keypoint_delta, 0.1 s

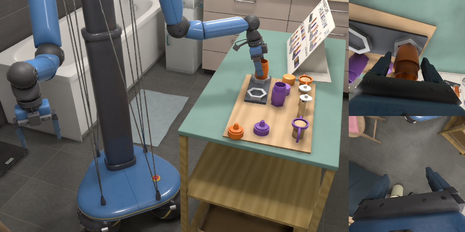R -431 705 888, 0 100 0, 93 0 37, 94. L 382 809 1503, 28 96 -8, 29 -1 96, 77. Base. Camera 886, -1 58 82, 100 2 0

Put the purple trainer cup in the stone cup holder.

R500500500 L500494500500500500500501500 B500500500
